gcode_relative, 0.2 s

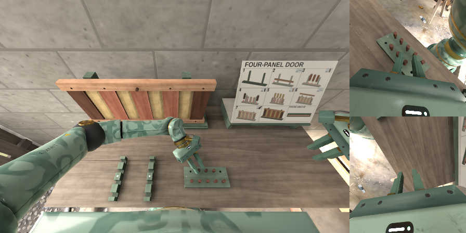R 286 -438 248, 0 0 -100, 98 -19 0, 24. L 288 -104 70, -63 -52 -58, -64 77 -1, 23. Base. Head 0 51. Camera 143 -1 604, 62 0 -78, 0 -100 0

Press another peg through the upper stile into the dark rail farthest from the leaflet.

T2 G91 G1 X2.0 Y-0.4 Z-12.2
